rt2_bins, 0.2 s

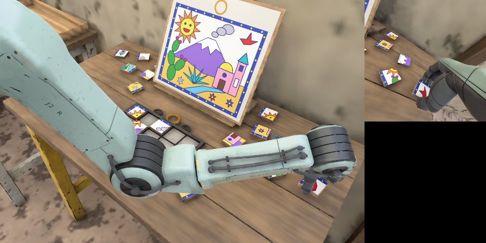R 529 -423 65, 0 0 -100, 99 -13 0, 47, tips 20 22 148, 31 88 150, 9 88 150, -13 50 70. Base. Camera -19 -452 674, 56 47 -68, 64 -76 0

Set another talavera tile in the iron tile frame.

0 102 136 130 128 127 81 183 128 128 128 128 128 128 128 128 128 128 129 127 128 128 128
